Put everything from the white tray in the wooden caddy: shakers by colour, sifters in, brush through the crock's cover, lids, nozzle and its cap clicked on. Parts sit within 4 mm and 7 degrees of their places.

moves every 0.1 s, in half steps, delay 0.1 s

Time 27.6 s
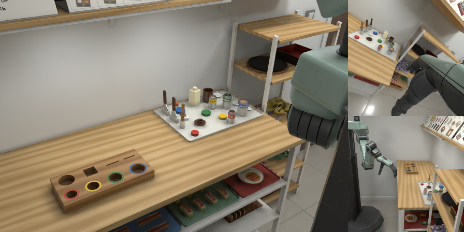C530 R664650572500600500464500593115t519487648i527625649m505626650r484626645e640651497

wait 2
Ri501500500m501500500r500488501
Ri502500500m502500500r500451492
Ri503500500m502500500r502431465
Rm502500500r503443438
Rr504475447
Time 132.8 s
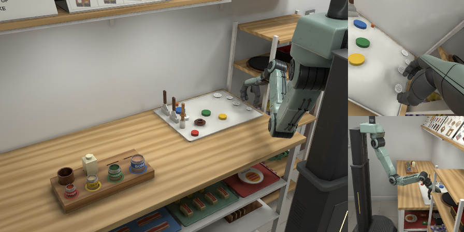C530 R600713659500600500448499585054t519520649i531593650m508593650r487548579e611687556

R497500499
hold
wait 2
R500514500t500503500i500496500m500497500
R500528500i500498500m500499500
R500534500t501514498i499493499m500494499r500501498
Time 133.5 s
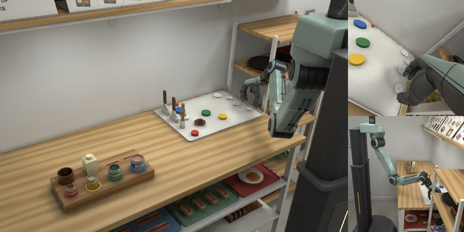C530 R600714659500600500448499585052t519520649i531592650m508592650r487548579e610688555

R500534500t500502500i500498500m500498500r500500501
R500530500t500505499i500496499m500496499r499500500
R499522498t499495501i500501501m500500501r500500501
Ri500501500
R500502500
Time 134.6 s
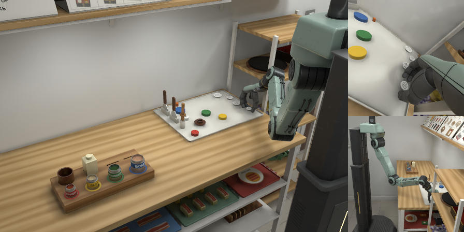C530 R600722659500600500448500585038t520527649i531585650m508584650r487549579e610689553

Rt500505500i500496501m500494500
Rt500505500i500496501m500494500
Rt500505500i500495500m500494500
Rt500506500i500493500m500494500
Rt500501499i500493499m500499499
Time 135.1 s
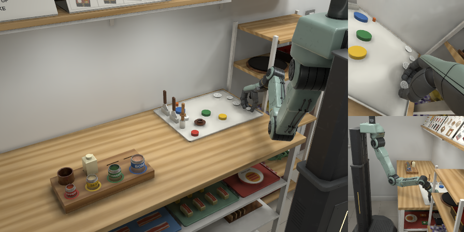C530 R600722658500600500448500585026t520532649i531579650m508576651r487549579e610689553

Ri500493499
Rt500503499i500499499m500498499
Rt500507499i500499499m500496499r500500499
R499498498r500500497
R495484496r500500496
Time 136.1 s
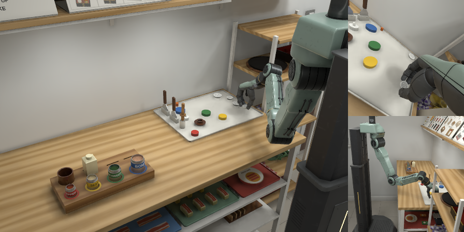C530 R591714650500600501443499582023t520533649i531574650m508575650r487550574e608691550

R420488429498488501500
R419490427498488501500
R420490429498488501500
R420488429498488501500
R420488429498488501500
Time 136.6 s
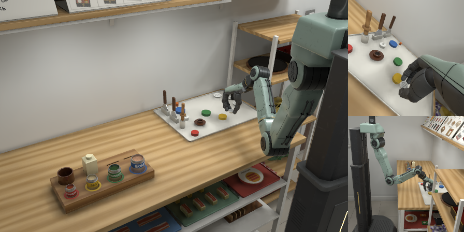C530 R569711631500600502434499575023t520533649i531574650m508575650r487550574e601697538

R419490427498488501500
R418490428498486501500
R419490430498486501500
R421490430498488501500
R420490429498488501500
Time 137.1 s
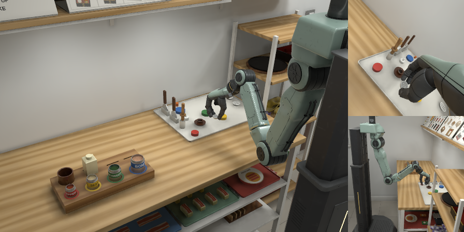C530 R547708610500600501426499567023t520533649i531574650m508575650r487550574e595700528

R422490428498488501500
R420488429498488501500
R421488430498488501500
R421490430498488501500
R421490430498488501500
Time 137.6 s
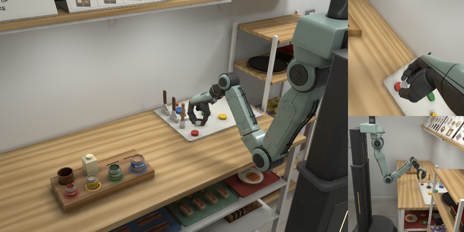C530 R525705590500600501419500558023t520533649i531574650m508575650r487550574e590701521

R423490429498488501500
R423488429498488501500
R421488430499488503500
R421488430499488503500
R420488429498488501500
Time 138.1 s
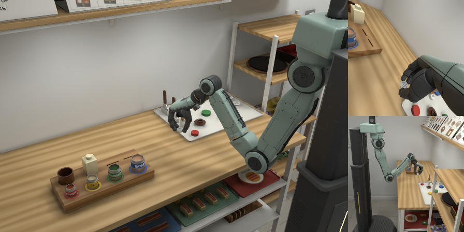C530 R503702570500600501413499549023t520533649i531574650m508575650r487550574e583701518

R421490430498488501500
R421488430500488500500
R421488430500488500500
R421488430499488503500
R422488428499488503500
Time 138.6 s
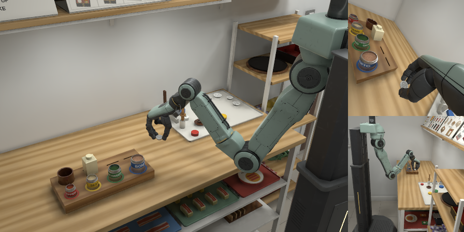C530 R481698550501600501408500538023t520533649i531574650m508575650r487550574e570698516

R423488429498488501500
R421488430498488501500
R421490430499488503500
R423490429499490503500
R423488429499490503500
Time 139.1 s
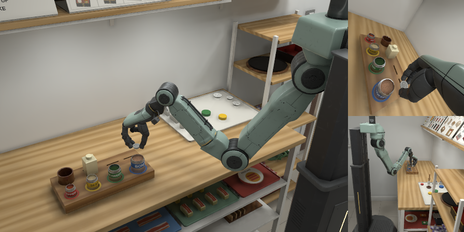C530 R459696530500600500404500528023t520533649i531574650m508575650r487550574e556692512

R421488430499488503500
R421488430499488503500
R421488430498488501500
R421488430498488501500
R423488432499488503500
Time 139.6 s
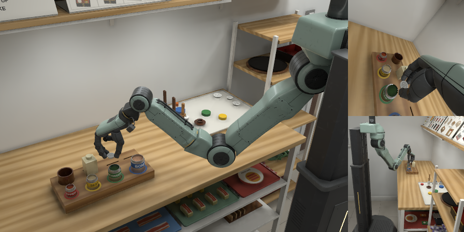C530 R437692510501600500401501517023t520533649i531574650m508575650r487550574e541683505

R423488432499488503500
R421490430499488503500
R423492432499488503500
R428498438499488503500
R438504446499490503500
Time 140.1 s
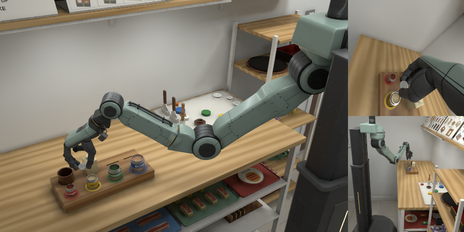C530 R416690490501600500400501505023t520533649i531574650m508575650r487550574e526668497

R459520466500494504500
R482534485500496504500
R495538499
R499530503
R500518504
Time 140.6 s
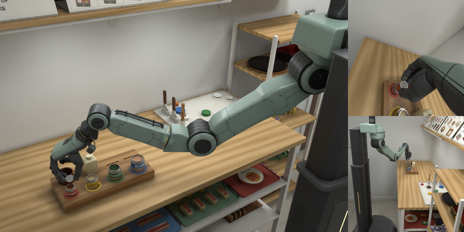C530 R408697483500600500400500500023t520533649i531574650m508575650r487550574e521662494

R501508502
hold
hold
R501500502
hold
hold
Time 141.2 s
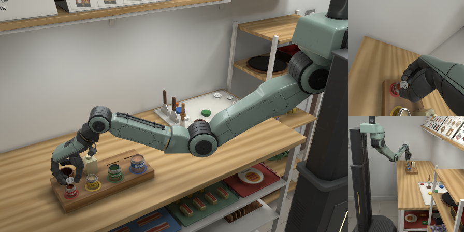C530 R408699483499600500400499501023t520533649i531574650m508575650r487550574e522663494

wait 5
R496510500498500497500
R493522500497500495500
R496524500498500497500
R498522501
R500520500
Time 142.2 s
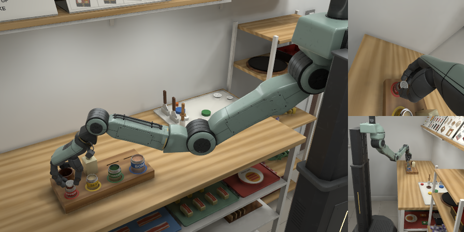C530 R407703483502600499400502501023t520533649i531574650m508575650r487550574e520661494

R502518499
R502510499
hold
hold
R500502500t500503500i500499500m500499500
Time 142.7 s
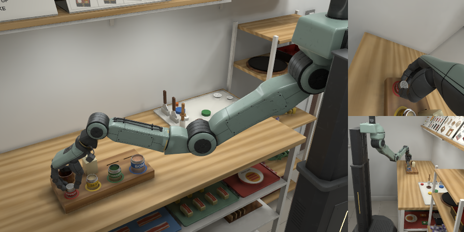C530 R407706483502600499400502501023t520532649i531575650m508575650r487550574e521662494

Rt500499500i500499500m500499500
Ri500501500m500501500
hold
Rt500499500i500502500m500502500
Ri500502500
Rt500495500i500505500m500506500
Rt500493500i500510500m500510500r500499503
Rt500491500i500512500m500512500r500499504
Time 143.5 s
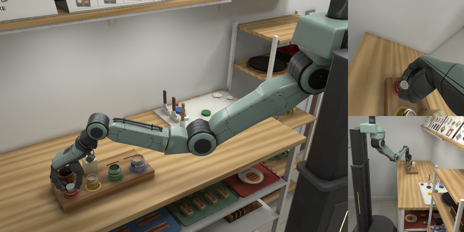C530 R407706483502600499400502501033t519528649i531579650m508580650r487550574e521662494

Rt500493500i500510500m500509500r500499504
Rt500497500r500500503
Rr500500502
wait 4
R500498500
hold
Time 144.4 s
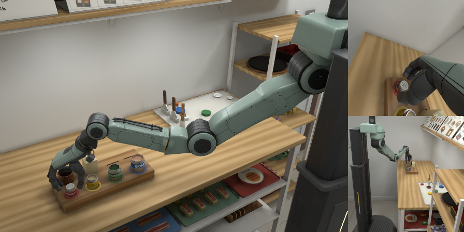C530 R407706483502600499400502501051t519521649i531591650m508591650r487549579e521662494

R501488502
R503470501500502500500
R513454511500506500500
R533446529500510500500
R553456550500514500500
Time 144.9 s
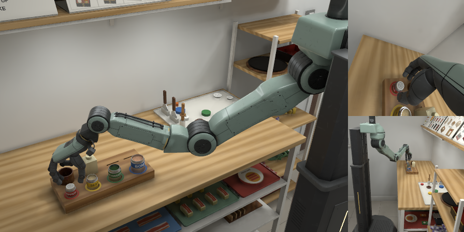C530 R409699485501600499400502504051t519521649i531591650m508591650r487549579e521662494

R568472564499514498500
R578488572501514497500
R581498573501514497500
R581502573501512497500
R579504574501512497500
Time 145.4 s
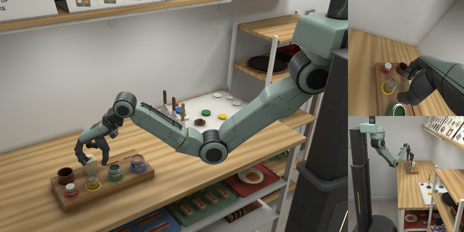C530 R429693503500600498401501517051t519521649i531591650m508591650r487549579e533676501

R579506574501512497500
R581506573501512497500
R581506573501514497500
R581506573501514497500
R579506574501512497500
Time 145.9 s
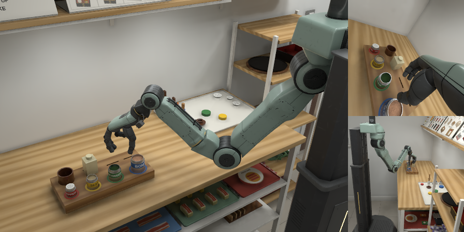C530 R450694524500600498404500529051t519521649i531591650m508591650r487549579e547687508

R580506576501512497500
R581506573501512497500
R581506573501512497500
R579506574501512497500
R579506574502514499500
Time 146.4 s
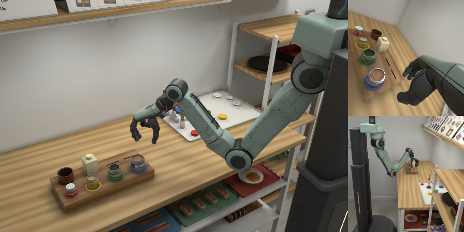C530 R472696544500600498408501540051t519521649i531591650m508591650r487549579e561694514

R581506573502514499500
R581506573501512497500
R581504573501512497500
R579506574501514497500
R578506572502514499500
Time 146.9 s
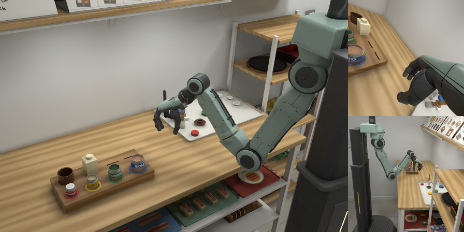C530 R495697564500600499414501551051t519521649i531591650m508591650r487549579e574698519

R580506571502512499500
R580504571502512499500
R578504572501512497500
R578504572501512497500
R576504573500514500500
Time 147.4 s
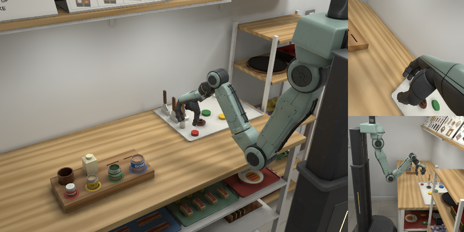C530 R516698585500600499420501560051t519521649i531591650m508591650r487549579e583700523

R575506576500514500500
R574504577502512499500
R570504579502512499500
R568504583502514499500
R564504585502514499500
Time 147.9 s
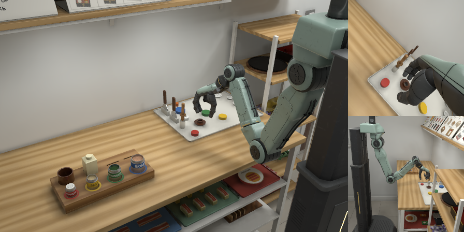C530 R537700607499600499428500570051t519521649i531591650m508591650r487549579e589699530

R561504587501514497500
R557504589502512499500
R554504591503512498500
R551504593502514499500
R547504595502514499500
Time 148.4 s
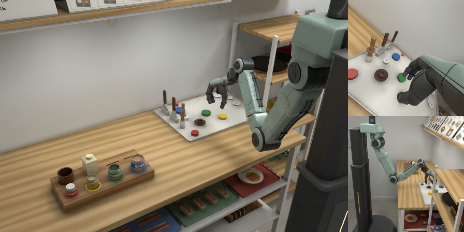C530 R553701632500600499438501578051t519521649i531591650m508591650r487549579e592694543

R545504596502512499500
R541504597504512500500
R539502598504514500500
R539502598503514501500
R538504599503512501500
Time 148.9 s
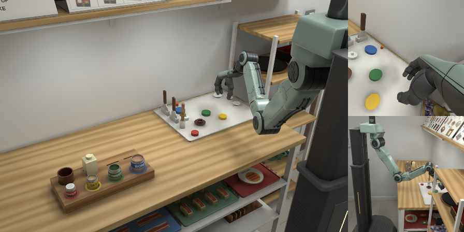C530 R565702659500600499448501585051t519521649i531591650m508591650r487549579e595685559

R539506600503512498500
R538508596503514498500
R535510591504514500500
R529518573504512500500
R518528550504508500500
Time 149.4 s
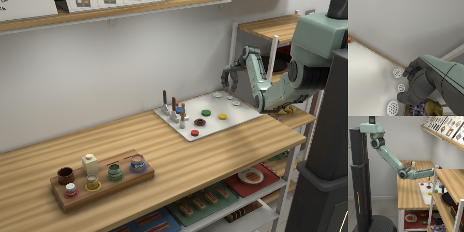C530 R576705685500600499459501591051t519521649i531591650m508591650r487549579e598670576

R506532526504504500500
R499530510
R497522502
R497514499
hold
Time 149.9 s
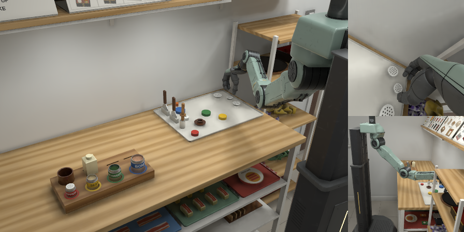C530 R578712690500600500461500592051t519521649i531591650m508591650r487549579e599666579

hold
hold
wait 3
R497502499
hold
hold
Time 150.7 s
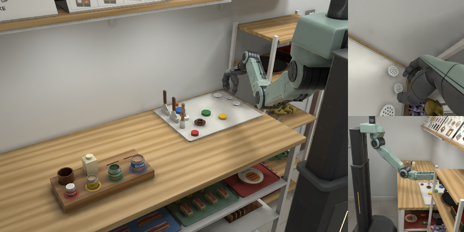C530 R578713690500600501461499592051t519521649i531591650m508591650r487549579e599667579

hold
R500512500500502500500
R500528500
R499536498
R499536498
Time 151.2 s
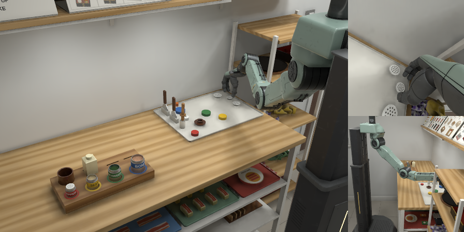C530 R578717690500600501462499592051t519521649i531591650m508591650r487549579e599667579

R500530500
R500520500
R500508500
hold
hold
Rt500505500i500496500m500496500
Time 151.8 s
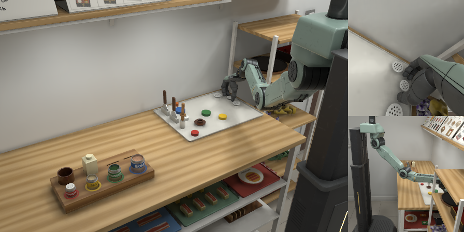C530 R578722690500600501462499592051t519521649i531591650m508591650r487549579e599668578

Rt500506500i500494500m500494500
Rt500506500i500494500
Rt500505500i500494500m500494500
Rt500505500i500494500m500494500
Rt500505500i500494500m500494500
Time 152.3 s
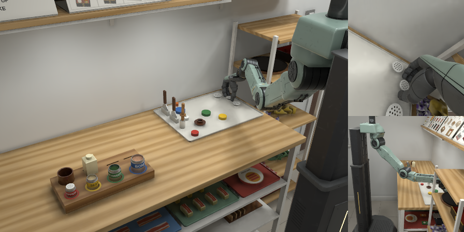C530 R578722690500600501462500592037t519527649i531583650m508583650r487549579e599668578

Rt500506500i500494500m500494500
Rt500506500i500494500m500498500
Rt500501499i500494499m500500499
Rt500506498i500498499m500497498r500500499
R499494498t500507498m500496499r500500497
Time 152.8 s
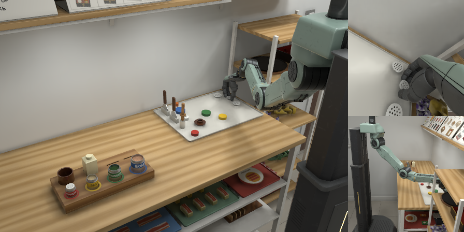C530 R578722690500600501462499592030t519529649i531576650m508579650r487549579e599668578

R498474492500498500500r500500496
R490462476500494500500
R482466450500490500500r500501497
R474474429498488501500
R470480418498488501500
